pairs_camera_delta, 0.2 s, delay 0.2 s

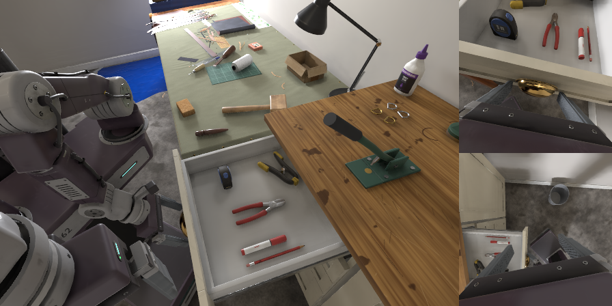R -125 190 263, 9 67 74, -83 46 -32, 110. L -144 216 703, 59 42 69, 29 69 -67, 110. Camera 680, -9 -67 -73

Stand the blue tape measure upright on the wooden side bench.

R: position x=+0 y=+0 z=+0 rotation rx=-0.1 ry=+0.0 rz=+0.0 | L: position x=-3 y=-3 z=-3 rotation rx=-0.8 ry=-1.1 rz=+0.0 grip=+1
